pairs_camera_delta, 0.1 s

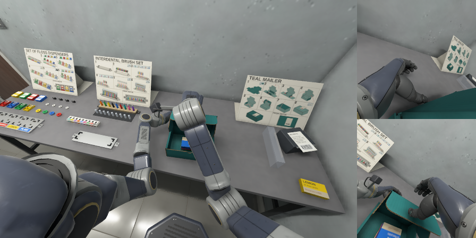R 36 -41 573, 4 37 93, 13 -92 36, 50, tips 15 15 125, 21 80 125, 4 80 125, -12 80 121, -28 83 109. L 43 5 789, 90 40 18, -19 73 -66, 86, tips 15 3 125, 21 -97 126, 4 -97 125, -13 -97 122, -28 -98 106. Base. Camera 661, 0 -67 -74

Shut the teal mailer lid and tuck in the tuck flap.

R: position x=-4 y=+41 z=+9 rotation rx=-2.1 ry=+0.0 rz=+0.0 grip=+1 thumb thumb_x=+0 thumb_y=-1 thumb_z=+0 middle middle_x=+0 middle_y=-1 middle_z=+0 ring ring_x=+0 ring_y=+0 ring_z=+0 little little_x=+0 little_y=+1 little_z=+0 | L: position x=-1 y=+0 z=+0 grip=+1 thumb thumb_x=+0 thumb_y=+1 thumb_z=+0 index index_x=+0 index_y=+0 index_z=+0 middle middle_x=+0 middle_y=+0 middle_z=+0 ring ring_x=+0 ring_y=+0 ring_z=+0 little little_x=+0 little_y=-1 little_z=+0 | base forward=+0 left=+0 turn_left=+0.0
